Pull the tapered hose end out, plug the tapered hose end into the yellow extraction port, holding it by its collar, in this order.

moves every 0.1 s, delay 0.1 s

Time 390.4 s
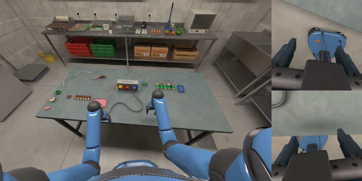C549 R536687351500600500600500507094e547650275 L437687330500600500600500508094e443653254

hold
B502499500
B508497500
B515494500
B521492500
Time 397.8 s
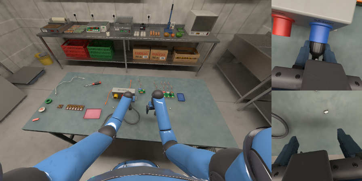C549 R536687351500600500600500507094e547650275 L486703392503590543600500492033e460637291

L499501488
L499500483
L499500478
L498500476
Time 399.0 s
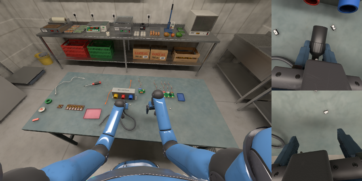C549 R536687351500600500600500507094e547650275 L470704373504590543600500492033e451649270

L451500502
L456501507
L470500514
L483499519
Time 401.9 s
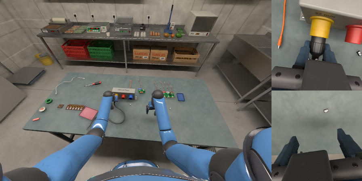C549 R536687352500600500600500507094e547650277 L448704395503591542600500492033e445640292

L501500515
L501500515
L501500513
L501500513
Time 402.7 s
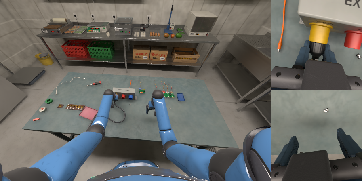C549 R536686352500600500600500507094e547650277 L449703397503591542600500491033e445637295

L501500508
L500500503
L500500500
L501500498
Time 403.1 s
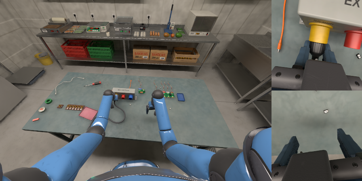C549 R536687351500600500600500507094e547650275 L448703395503591542600500491033e445638292

L501500498
hold
hold
hold
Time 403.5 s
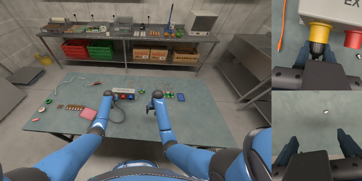C549 R536687351500600500600500507094e547650275 L448703395503590543600500492033e445639291

L500500499500500500529
L500500499
L500500500
hold
hold
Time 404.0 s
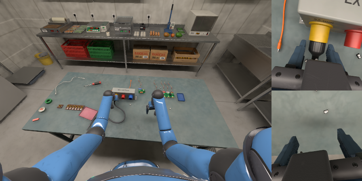C549 R536687351500600500600500507094e547650276 L448704395503590543600500492057e445639291

L500500501
L500498501
L500495499
L500488495
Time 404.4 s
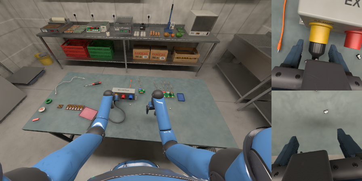C549 R536687351500600500600500507094e547650275 L448703395503590543600500492062e445639291

L499481489
L499469483
L498461477
L498462476
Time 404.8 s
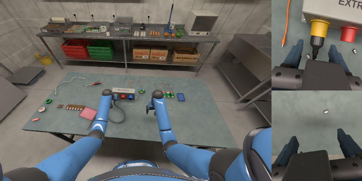C549 R536687351500600500600500507094e547650275 L448695391503590543600500492062e445642286

L498469479
L499482488
hold
hold
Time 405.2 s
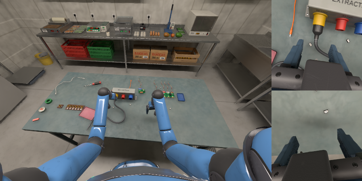C549 R536687352500600500600500507094e547650276 L447681383503590543600500492062e444645280

hold
hold
hold
hold
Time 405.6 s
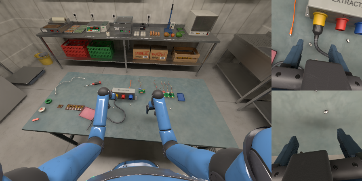C549 R536687351500600500600500507094e547650275 L447682383503590543600500492062e444645279

hold
hold
hold
hold
hold
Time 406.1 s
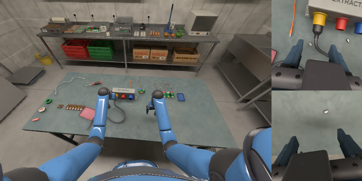C549 R536687351500600500600500507094e547650275 L447681383503590543600500492062e444645280

hold
hold
hold
hold
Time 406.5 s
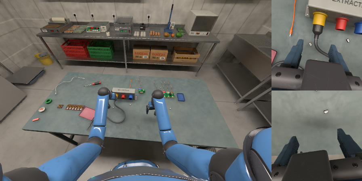C549 R536687351500600500600500507094e547650275 L447681383503590543600500492062e444645280

hold
hold
hold
hold
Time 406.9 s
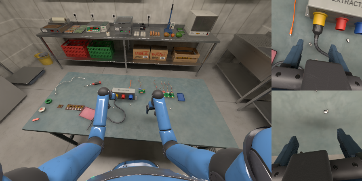C549 R536687351500600500600500507094e547650275 L447681383503590543600500492062e444645280

done
